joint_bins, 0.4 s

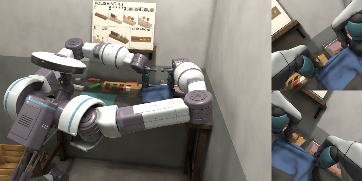R joints -21 118 72 101 96 -47 11, 856 -280 900, 14 9 -99, 86 49 16, 0, tips 20 50 153, 33 65 156, 6 59 153. L joints 151 12 -95 101 63 -99 104, 788 -126 899, 16 6 -99, -93 -33 -17, 0, tips 20 -47 155, 32 -63 155, 5 -63 154. Torso joints 165. Base. Camera -586 -866 1582, 78 46 -43, 52 -85 3

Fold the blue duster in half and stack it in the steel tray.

129 113 124 145 119 135 133 0 128 128 128 128 128 128 128 128 128 126 123 126 139 124 120 143 0 128 128 128 128 128 128 128 128 128 128 128 128 128
